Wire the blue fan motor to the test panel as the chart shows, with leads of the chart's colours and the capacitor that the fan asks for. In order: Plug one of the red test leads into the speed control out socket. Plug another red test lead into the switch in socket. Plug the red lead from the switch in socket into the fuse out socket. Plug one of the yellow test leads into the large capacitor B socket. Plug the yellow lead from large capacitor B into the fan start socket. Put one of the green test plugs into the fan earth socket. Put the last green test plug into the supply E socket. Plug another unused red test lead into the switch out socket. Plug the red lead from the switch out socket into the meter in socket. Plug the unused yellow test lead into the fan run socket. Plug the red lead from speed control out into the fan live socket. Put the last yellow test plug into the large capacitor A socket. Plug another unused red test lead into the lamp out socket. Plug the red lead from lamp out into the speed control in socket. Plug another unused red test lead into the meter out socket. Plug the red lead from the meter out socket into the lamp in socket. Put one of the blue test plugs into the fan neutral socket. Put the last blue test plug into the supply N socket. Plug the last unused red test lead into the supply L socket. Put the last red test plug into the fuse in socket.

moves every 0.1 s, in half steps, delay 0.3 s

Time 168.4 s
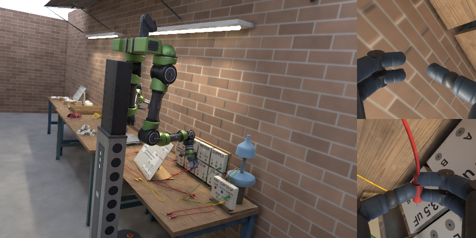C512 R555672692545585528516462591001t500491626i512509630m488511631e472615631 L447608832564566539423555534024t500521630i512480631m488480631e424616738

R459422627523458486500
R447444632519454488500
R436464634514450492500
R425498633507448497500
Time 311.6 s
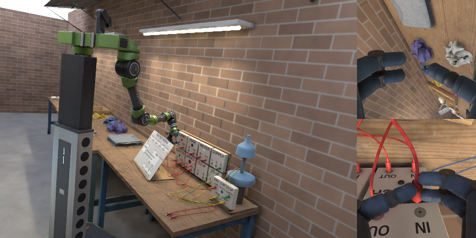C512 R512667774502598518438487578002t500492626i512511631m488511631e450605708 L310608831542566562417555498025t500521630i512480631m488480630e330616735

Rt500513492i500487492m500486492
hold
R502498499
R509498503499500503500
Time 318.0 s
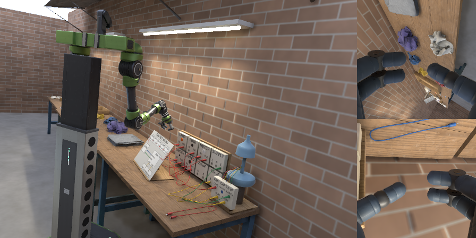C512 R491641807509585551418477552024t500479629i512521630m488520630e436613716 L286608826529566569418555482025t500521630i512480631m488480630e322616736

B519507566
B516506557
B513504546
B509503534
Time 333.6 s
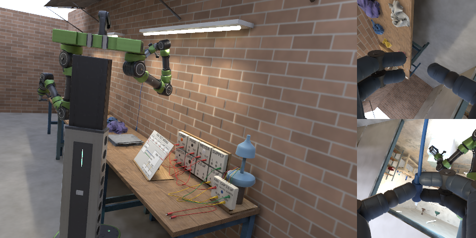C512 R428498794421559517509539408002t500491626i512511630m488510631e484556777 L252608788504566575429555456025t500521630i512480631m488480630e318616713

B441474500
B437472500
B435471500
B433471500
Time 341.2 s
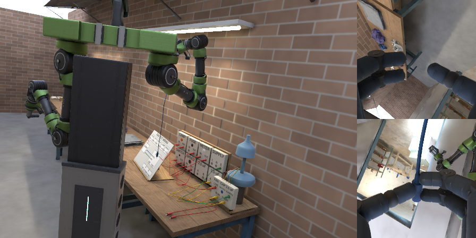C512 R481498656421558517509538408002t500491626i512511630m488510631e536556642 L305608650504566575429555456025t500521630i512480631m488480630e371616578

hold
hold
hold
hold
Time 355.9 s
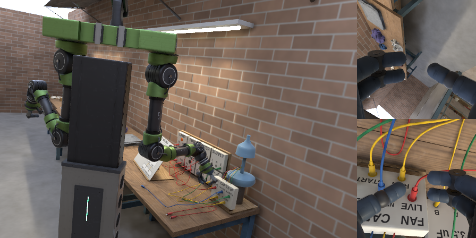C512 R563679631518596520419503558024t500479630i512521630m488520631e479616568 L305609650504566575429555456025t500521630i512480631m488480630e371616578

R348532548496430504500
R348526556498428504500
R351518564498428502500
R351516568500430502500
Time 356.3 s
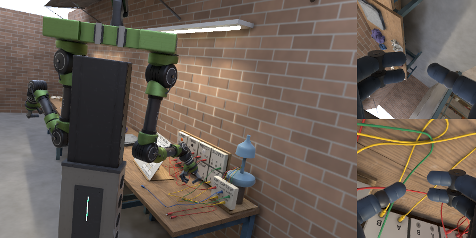C512 R538685639508597522403503524024t500479630i512521630m488520631e475614557 L305608650504566575429555456025t500521630i512480631m488480630e371616578

R351512568502432502500
R351512568502434502500
R349510564502436502500
R346514561502436502500
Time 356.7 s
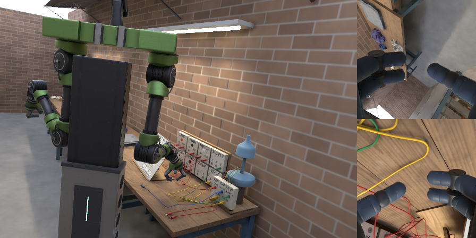C512 R513687650499597522401503484024t500479630i512521630m488520631e479614553 L305608650504566575429555456025t500521630i512480631m488480630e371616578

R346524553500438502500
R352536542496442500500
R383548525492456500500
R420552507490470498500
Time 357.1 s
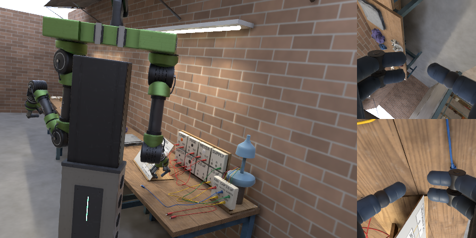C512 R488690660492597521413503451024t500479630i512521630m488520631e484615556 L305608650504566575429555456025t500521630i512480631m488480630e371616578

R458540498490482500500
R482522497
R496508496
hold
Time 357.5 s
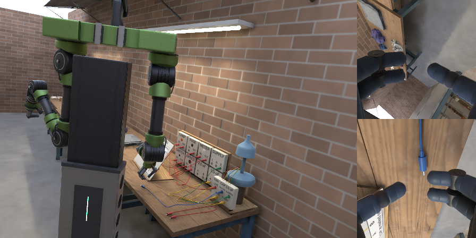C512 R472697663489598514425501433024t500479630i512521630m488520631e485616564 L305609650504566575429555456025t500521630i512480631m488480630e371616578

hold
hold
hold
R502514498502502500500t500503500i500496500m500497500
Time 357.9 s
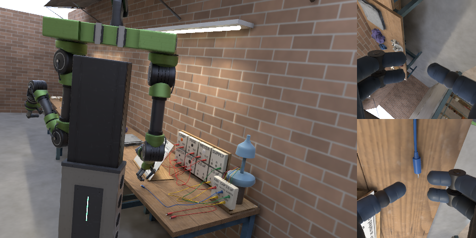C512 R471699663488599512426500432024t500479630i512521630m488520631e485616565 L305609650504566575429555456025t500521630i512480631m488480630e371616578

R502530496t500505498i500497499m500497499
R502542494t500502500i500497500m500498500
R500544496500502500500t500505498i500497499m500496499
R500540496t500509495i500493497m500493497
R500536498500502500500t500499501i500500501m500500501
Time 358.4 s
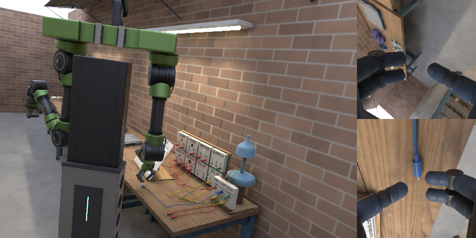C512 R471702662488598513426500433018t500483629i512518630m488517630e485616565 L305609650504566575429555456025t500521630i512480631m488480630e371616578

R502532498m500502501
R500528498i500503502
R502526498
R502522498
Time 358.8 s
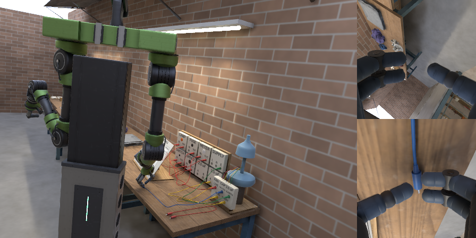C512 R471709662488598513425500434014t500484629i512515630m488515630e484616568 L305609650504566575429555456025t500521630i512480631m488480630e371616578

R502516498
hold
hold
hold
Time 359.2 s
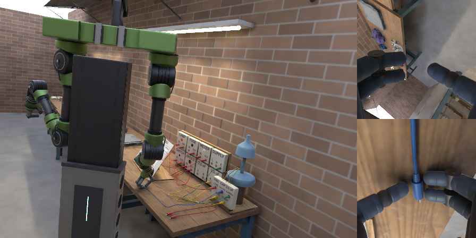C512 R471713662488598513425500434017t500483629i512516630m488516630e483616570 L305608650504566575429555456025t500521630i512480631m488480630e371616578

hold
Rt500504500i500496500m500495500
hold
Rt500504500
Rt500504501i500496501m500495500
Rt500501501m500495500
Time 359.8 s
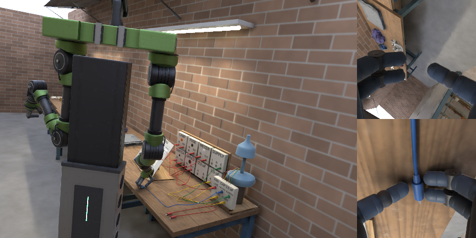C512 R471713662489598513425500434013t500484629i512515630m488514630e483616570 L305609650504566575429555456025t500521630i512480631m488480630e371616578

Rt500499501i500501501m500499500
Rt500508495i500495497m500494496
Rt500517488i500489493m500488492
Rt500522482i500484490m500483488
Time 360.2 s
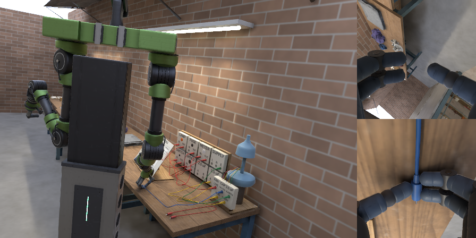C512 R471713663489598513425500434007t500487629i512512630m488510631e483616570 L305609650504566575429555456025t500521630i512480631m488480630e371616578

Rt500520484i500483490m500482488
Rt500517487
hold
hold
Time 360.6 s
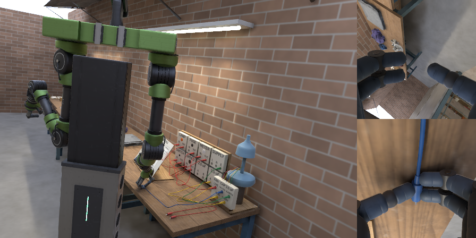C512 R471713662488598513425500434002t500491625i512511629m488511630e483616570 L305609650504566575429555456025t500521630i512480631m488480630e371616578

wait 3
R502498498
R500492498
R500484498
R506474498502504500500t500516489i500484491m500483489
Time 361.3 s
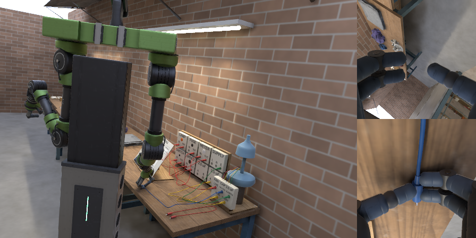C512 R471713662488598513425500434002t500491625i512511629m488510630e483616570 L305609650504566575429555456025t500521630i512480631m488480630e371616578

R534460503504520500500t500513492i500487492m500486491
R568448505506540502500t500512493i500488493m500487492
R601436510506558504500
R621428511506570506500t500513492m500486492
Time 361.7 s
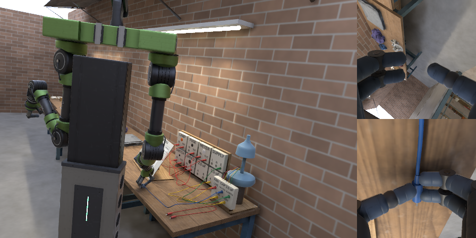C512 R472709663489598514423501436002t500491625i512511630m488510630e484616568 L305609650504566575429555456025t500521630i512480631m488480630e371616578

R631426510506574508500t500515490i500485491m500484490
R635426510506576510500t500517488i500484490m500482489
R637428512503574514500t500518487i500483489m500481488
R639430514499572518500
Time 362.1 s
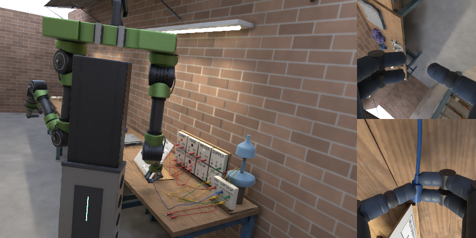C512 R490698665492597521406499467002t500491625i512511630m488510630e483616566 L305608650504566575429555456025t500521630i512480631m488480630e371616578

R641432516493570522500
R641432518487566525500
R637424520481566525500
R633416518475564523500
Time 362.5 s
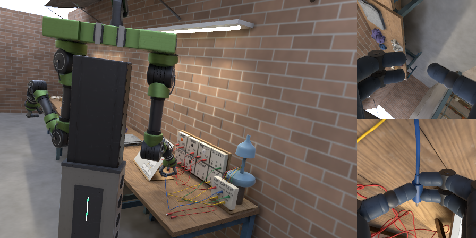C512 R513687667492597525401490507002t500492625i512511630m488511631e483616571 L305609650504566575429555456025t500521630i512480631m488480630e371616578

R625408515469566515500
R623406511466568507500
R628426509472562495500
R637452510479554485500
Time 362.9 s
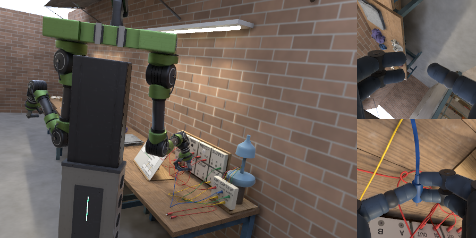C512 R535674670487598517413480544002t500492625i512511630m488511631e491614590 L305608650504566575429555456025t500521630i512480631m488480630e371616578

R645482510489540476500
R645502510495530472500t500516489i500484490m500483489
R624512507499518474500t500517487i500483489m500481488
R596514506501510478500
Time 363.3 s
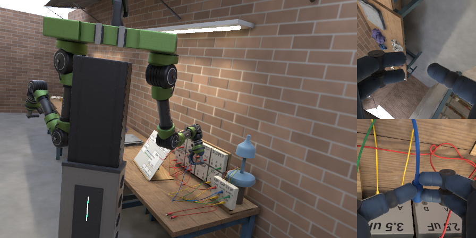C512 R557665672495600507431492572002t500492625i512511630m488511631e503607606 L305608650504566575429555456025t500521630i512480631m488480630e371616578

R558510504
R528504501502502492500
Rt500516488m500482488
Rt500514492i500486492m500485491
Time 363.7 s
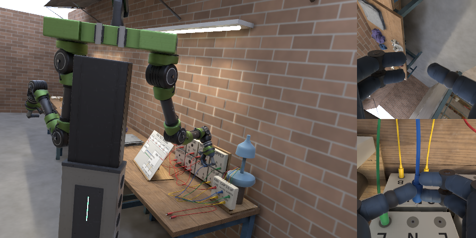C512 R575668673508599506437500578002t500492625i512511630m488511631e511602612 L305608650504566575429555456025t500521630i512480631m488480630e371616578

Rt500512493i500488493m500486492
hold
Ri500487492
R500498500
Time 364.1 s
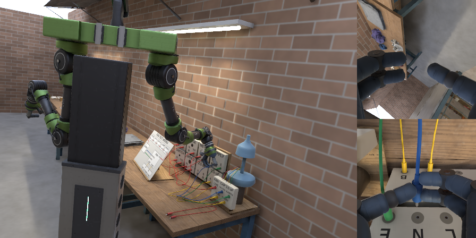C512 R576668673510599507437501578002t500491626i512511631m488511631e511602612 L305608650504566575429555456025t500521630i512480631m488480630e371616578

R506498504
R514498509
R523498515
R525500517
R521500513
R516498509
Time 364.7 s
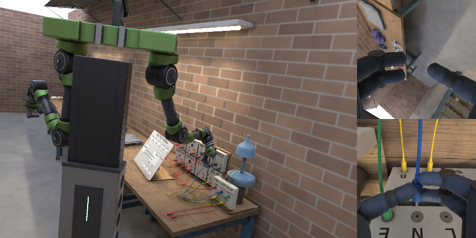C512 R577668674510599507437501578002t500491626i512511631m488510631e513600614 L305608650504566575429555456025t500521630i512480631m488480630e371616578

R512498507
R510496506500500498500
R510498506
R512498507
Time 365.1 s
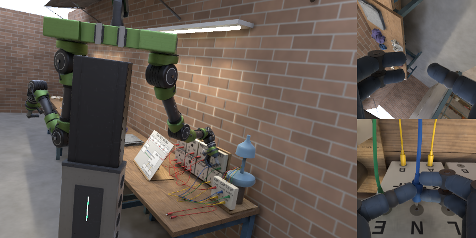C512 R581668677510599507437501578002t500491626i512511631m488510631e516597617 L305608650504566575429555456025t500521630i512480631m488480630e371616578

R516498509
R520498511502500498500
R525496515t500514490i500485490m500484490
R527496515t500516488i500484489m500482489
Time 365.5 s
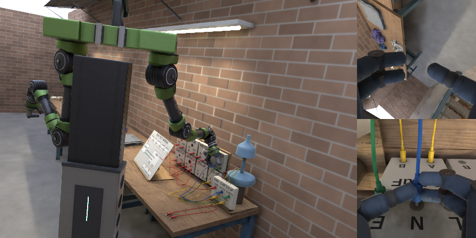C512 R583668678510599506437502578002t500491626i512511631m488511631e517595619 L305608650504566575429555456025t500521630i512480631m488480630e371616578

R525496513t500518486i500482488m500481487
R518498509502500498500
hold
hold
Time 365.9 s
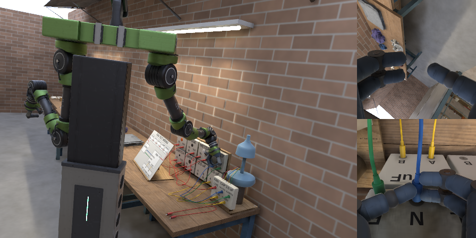C512 R585668680511599506437502578002t500492626i512511630m488510631e520592622 L304609650504566575429555456025t500521630i512480631m488480630e371616578

hold
R508498504t500515489i500484490m500483489
R500498500t500505496i500494495m500493494
R498498498t500492502i500505499m500505498
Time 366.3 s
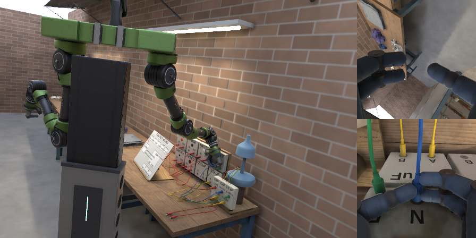C512 R585668680512599507437502578002t500492626i512511630m488510631e519593622 L304609650505566575429555456025t500521630i512480631m488480630e370616578

Rt500488504i500509500m500510500
Rt500487505i500510501m500511501
Rm500507501
R490494490t500497501i500502501m500502501
